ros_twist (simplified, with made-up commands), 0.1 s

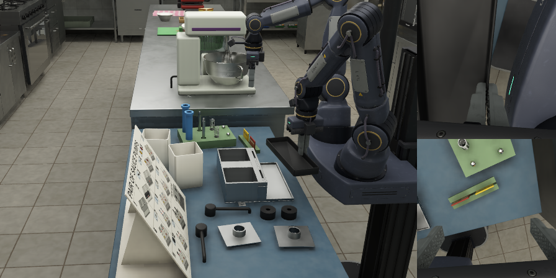R 340 -348 271, 0 0 -100, -18 -98 0, 110. L 226 49 140, 0 1 -100, -99 -16 0, 2. Base. Camera 668 1473 820, -8 -91 -40, -100 8 1

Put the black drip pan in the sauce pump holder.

right_twist: {linear: {x: -0.001, y: -0.005, z: -0.001}, angular: {x: 0.00, y: 0.00, z: 0.00}}
right_gripper: {position: 0.110}
left_twist: {linear: {x: 0.043, y: -0.092, z: -0.134}, angular: {x: -0.01, y: 0.00, z: -0.36}}
left_gripper: {position: 0.000}
cmd_vel: {linear: {x: 0.000, y: 0.000}, angular: {z: 0.00}}
